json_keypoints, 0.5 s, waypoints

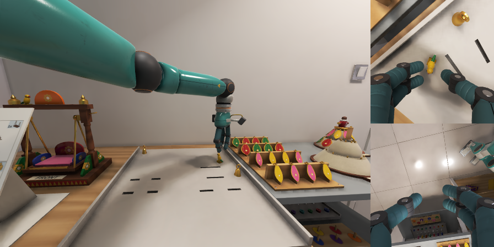R 363 -407 328, 1 1 -100, -65 76 0, 29, tips 0 -24 145, 12 23 146, -12 23 147. L 616 308 89, 0 -1 -100, -99 -16 0, 24, tips 0 21 145, 12 -20 147, -12 -20 147. Base. Head 46 11. Camera 173 67 286, 68 70 -20, 72 -70 0
{"right": {"points": [361.2, -408.5, 447.7, 378.7, -425.9, 327.7, 346.7, -388.3, 327.8], "thumb": [0.0, -23.7, 145.3], "index": [11.5, 22.7, 146.3], "middle": [-11.5, 22.9, 146.7]}, "left": {"points": [615.9, 308.9, 209.4, 594.1, 304.6, 89.5, 637.6, 311.8, 89.4], "thumb": [0.0, 21.2, 145.4], "index": [11.5, -20.0, 146.8], "middle": [-11.5, -19.9, 146.6]}, "base": [0.0, 0.0, 0.000], "head": [0.798, 0.200]}

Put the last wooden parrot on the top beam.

{"right": {"points": [361.1, -408.3, 447.4, 378.6, -425.8, 327.4, 346.4, -387.9, 327.5], "thumb": [0.0, -23.9, 145.6], "index": [11.5, 23.0, 146.4], "middle": [-11.5, 23.3, 146.8]}, "left": {"points": [612.8, 314.1, 162.1, 591.5, 310.6, 42.0, 635.0, 317.4, 42.2], "thumb": [0.0, 21.3, 145.4], "index": [11.5, -20.1, 146.8], "middle": [-11.5, -19.7, 146.6]}, "base": [0.1, 0.0, 0.000], "head": [0.796, 0.200]}
